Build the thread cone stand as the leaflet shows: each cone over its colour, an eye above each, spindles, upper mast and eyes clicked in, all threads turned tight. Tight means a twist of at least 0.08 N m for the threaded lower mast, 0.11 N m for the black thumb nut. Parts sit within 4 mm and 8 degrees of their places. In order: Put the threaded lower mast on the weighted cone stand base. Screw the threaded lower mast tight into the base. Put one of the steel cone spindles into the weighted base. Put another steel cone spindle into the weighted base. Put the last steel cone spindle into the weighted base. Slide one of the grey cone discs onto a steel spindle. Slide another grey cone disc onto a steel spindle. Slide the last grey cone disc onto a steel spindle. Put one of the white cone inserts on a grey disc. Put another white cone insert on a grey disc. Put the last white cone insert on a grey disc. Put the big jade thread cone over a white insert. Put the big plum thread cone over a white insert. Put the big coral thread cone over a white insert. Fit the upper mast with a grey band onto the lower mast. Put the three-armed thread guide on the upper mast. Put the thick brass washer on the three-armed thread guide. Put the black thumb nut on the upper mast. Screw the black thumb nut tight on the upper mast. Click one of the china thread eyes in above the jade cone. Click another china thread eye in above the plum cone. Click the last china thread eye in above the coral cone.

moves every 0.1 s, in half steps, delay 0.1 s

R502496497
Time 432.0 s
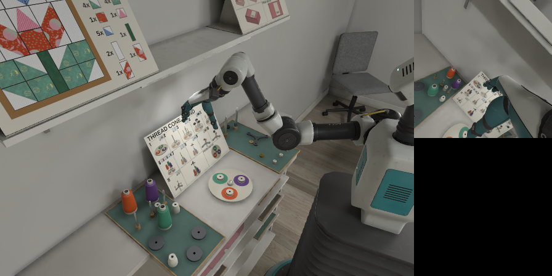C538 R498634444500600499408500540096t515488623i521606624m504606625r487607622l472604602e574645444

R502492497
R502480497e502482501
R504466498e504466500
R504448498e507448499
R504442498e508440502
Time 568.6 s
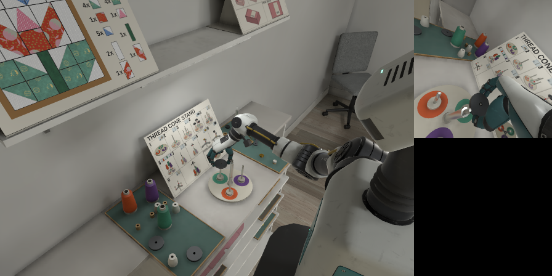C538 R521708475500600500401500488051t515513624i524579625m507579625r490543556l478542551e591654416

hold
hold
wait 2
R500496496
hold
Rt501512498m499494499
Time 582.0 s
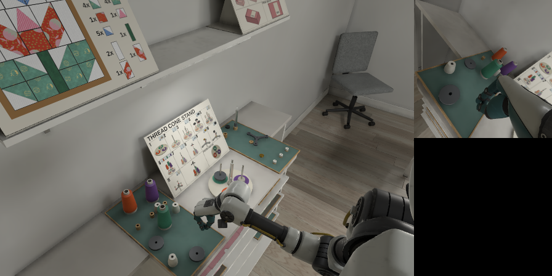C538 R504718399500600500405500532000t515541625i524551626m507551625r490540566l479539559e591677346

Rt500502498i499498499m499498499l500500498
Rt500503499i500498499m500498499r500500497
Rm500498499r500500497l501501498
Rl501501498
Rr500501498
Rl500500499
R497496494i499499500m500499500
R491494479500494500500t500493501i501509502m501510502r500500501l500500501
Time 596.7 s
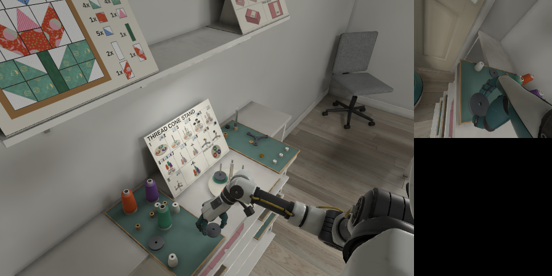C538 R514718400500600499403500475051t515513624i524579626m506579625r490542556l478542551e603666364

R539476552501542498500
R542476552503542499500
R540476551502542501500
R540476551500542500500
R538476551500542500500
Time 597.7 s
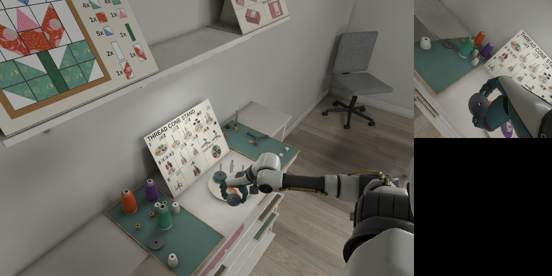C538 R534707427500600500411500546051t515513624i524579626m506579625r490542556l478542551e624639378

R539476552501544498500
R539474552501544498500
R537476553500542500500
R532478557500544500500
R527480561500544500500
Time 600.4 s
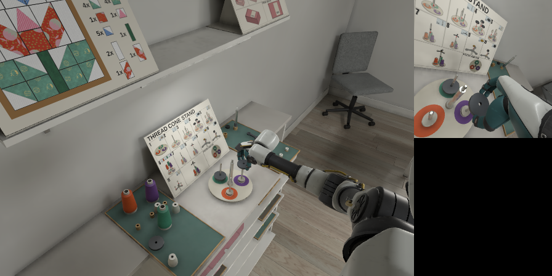C538 R546706472494600500471498596051t515513624i524579626m506579625r490542556l478542551e600651380

R499508497
R499508497
R501508498
hold
hold
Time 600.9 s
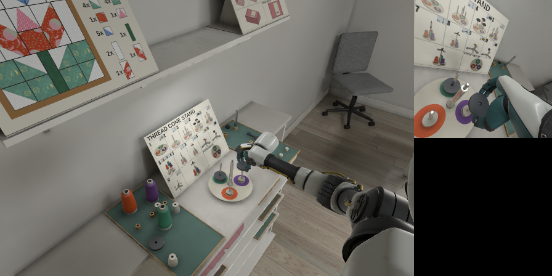C538 R546708472494600500471498596051t515513624i524579626m506579625r490542556l478542551e599652380

hold
R499514497
R499532497
R500550496
R499556497
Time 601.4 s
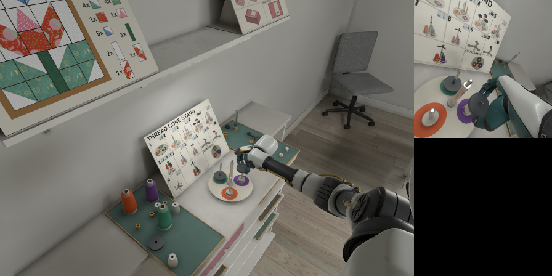C538 R546714472494600500471498596051t515513624i524579626m506579625r490542556l478542551e596655379

R499558497
R501550498
R501536498
R500524496
R500512496
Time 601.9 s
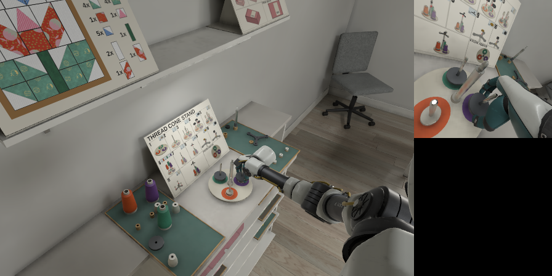C538 R546726472494600500470499596051t515513624i524579626m506579625r490542556l478542551e588658377

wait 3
Rt500506499i500496499m500498500
Rt500499500i500499500m500499500
R501496498t500498500i500502500m500502500
Rt500496500i500505500m500504500
Rt500493500i500509500m500509500r500499502l500499501
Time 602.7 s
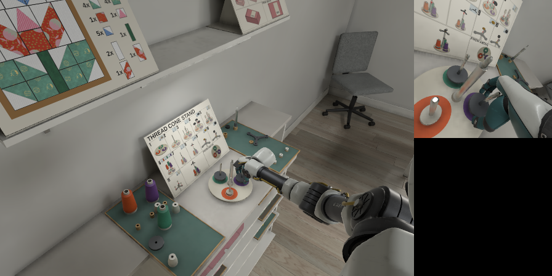C538 R546727472494600500471498596055t515510624i524581626m506581625r490542556l478542551e587658377

Rt500494500m500507500r500497503l500498504
Rt500497500i500504500r500499506l500499503
Rr500499504l501499505
Rr500500503l501499504
R500494496r500500502l501499504
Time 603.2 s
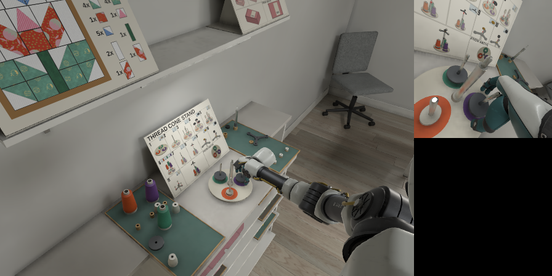C538 R546727472494600500471498596068t515505624i524588626m506587625r490540562l479539557e587658377

R500480496t500501500r500500502l500500502
R500456496r500500502
R501426498r500500502l500500501
R501402498r500500502
R491390492
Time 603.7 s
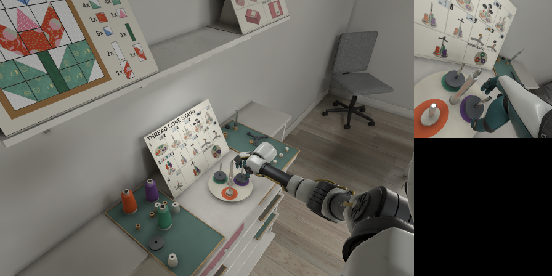C538 R546715472494600500471498596067t515506624i524588626m506587625r490540565l479539560e595655378

R473390482499498502500
R445414467500496500500
R418448453498492499500
R397480442498490499500
R390492439501490498500
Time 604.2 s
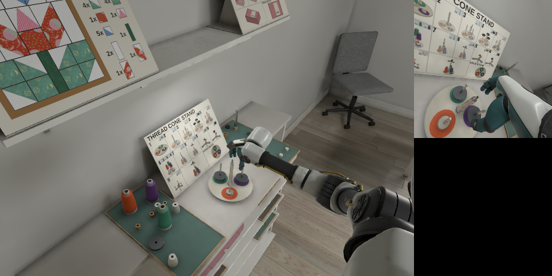C538 R532698464494600500467498594067t515506624i524588626m506587625r490540566l479539560e595655379

R390498439501490498500
R392498439499490497500
R392498439499490497500
R393500437501490498500
R395500433501490498500
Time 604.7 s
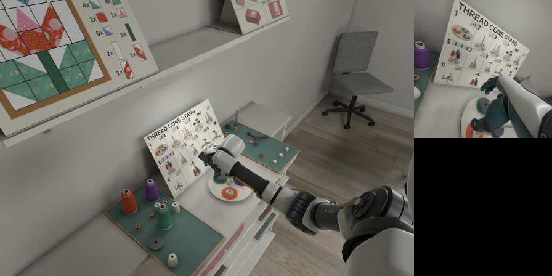C538 R505699449496600500459499591067t515506624i524588626m506587625r490540566l479539560e572664369

R401498427501490498500
R409498418501490498500
R419498408501490498500
R427498401501490498500
R431498399501490498500
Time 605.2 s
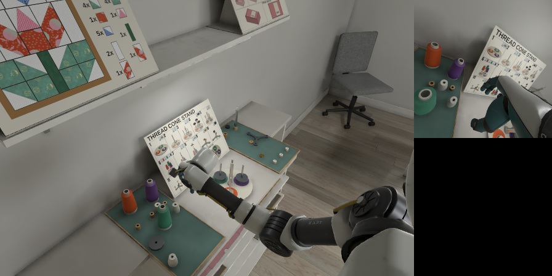C538 R483699429498600500451499587067t515506624i524588626m506587625r490540566l479539560e554668355

R433500395501490498500
R433498395501490498500
R434502393499490497500
R435506396499490497500
R442526407499490497500
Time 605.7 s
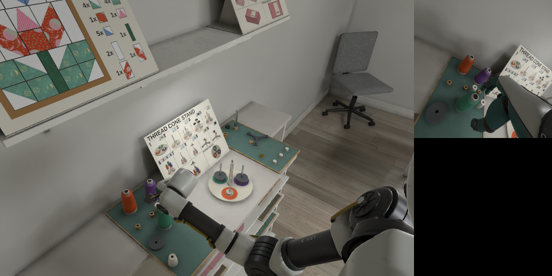C538 R466700404500600500444500583067t515506624i524588626m506587625r490540566l479539560e542670336

R453552425501490498500
R470574448500492500500
R486580471
R496570491
R499556497
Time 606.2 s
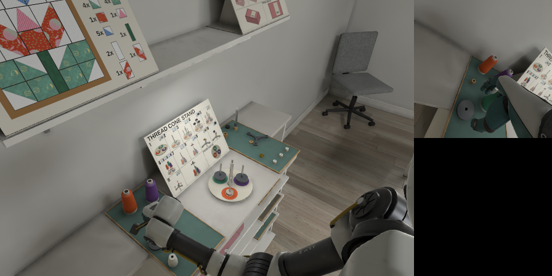C538 R459717393500600500440500580067t515506624i524588626m506587625r490540566l479539560e540670328

R501536498
hold
hold
hold
hold
hold
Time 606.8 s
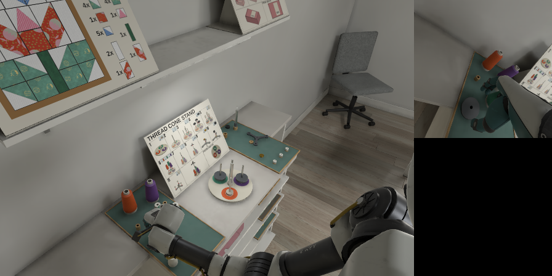C538 R459722393500600500440500580067t515506624i524588626m506587625r490540566l479539560e540670328

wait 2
R499514493
R498530487
R498540487
R498536492
R500530496
R502524497
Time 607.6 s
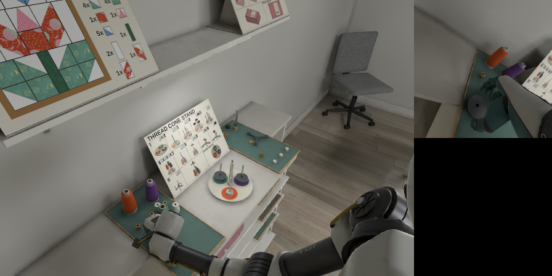C538 R459730391500600500440500580067t515506624i524588626m506587625r490540566l479539560e540670328

R501512498
hold
hold
Rt500506500i500496499m500495500
hold
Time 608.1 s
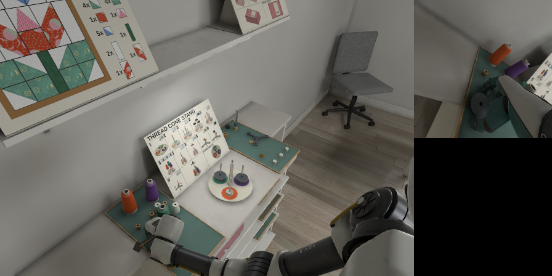C538 R459732391500600500440500580065t515506624i524587625m506587625r490540566l479539560e540670329

Ri500495500
Rt500505500i500494500m500495500
Rt500505500m500495500
Rt500505500i500495500m500495500
Rt500501500i500495500m500495500
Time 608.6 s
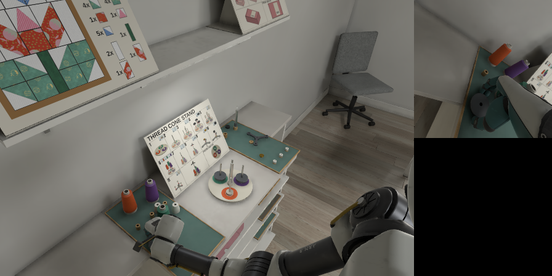C538 R459732391500600500440500580053t515510624i524578625m506579625r490540566l479539560e540670329

Ri499500500m500500501
Rt500507500i499499500m500499500r500500499l500500499
Rt501512499i499497500m500497499r500500497l501500497
Rt501514499i500495500m500496499
Rt501512499r500500497l501501497
Rt500513499i500493499m500493499r500500497l501500497
Rr500500497
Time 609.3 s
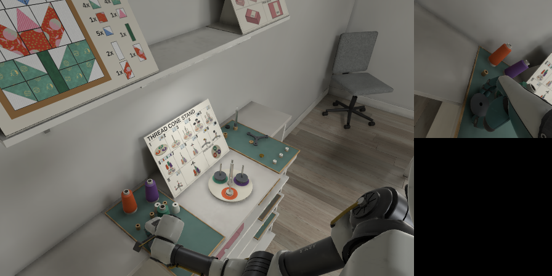C538 R459732391500600500440500580051t515512624i524578625m506579625r490540562l479540556e540670329

Rr500500497l500500498
hold
R501486498r500501497l500500498
R501464498
R499432497t501513499l500501498
R501408498
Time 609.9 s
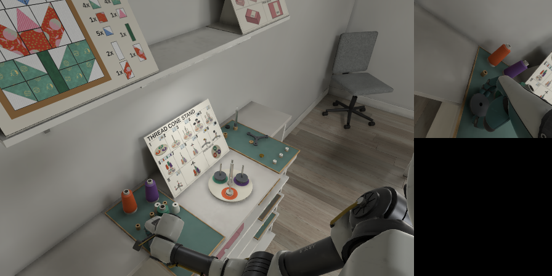C538 R459728391500600500440500580051t515512624i524578625m506579625r491540557l479539552e540670328

R506396501500510500500r499501499
R516400509500524500500
R529414521500536500500r499502499l500501499
R547434538501540498500
R563454552501542498500
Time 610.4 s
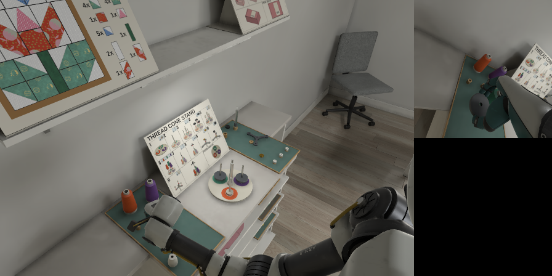C538 R463707394500600500454500589051t515512624i524578625m506579625r490542556l478541551e539670328

R572472559500542500500
R576482561500542500500
R574486560498540499500
R572486559499540497500
R574486560501540498500
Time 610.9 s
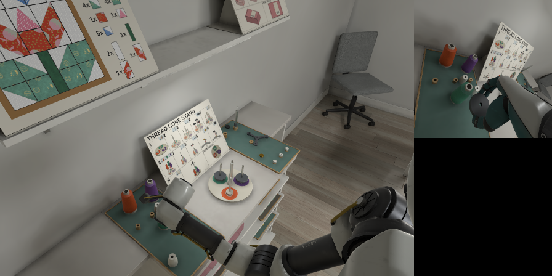C538 R480701409500600499487500599051t515512624i524578625m506579625r490542556l478542551e545671338

R574486560501540498500
R574488560500540500500
R574488560500542500500
R575488559500542500500
R575486559501540498500
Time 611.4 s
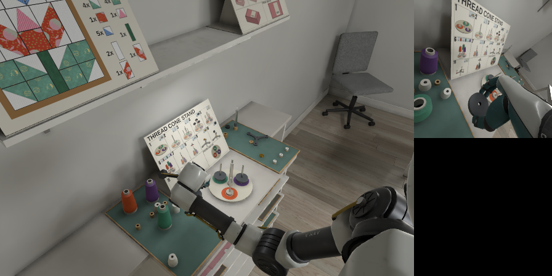C538 R498699425500600500522500598050t515512624i524578625m506577625r490543556l478542551e552670350

R574486560501540498500
R574486560501540498500
R574486560500540500500
R575488559500540500500
R575490559500540500500
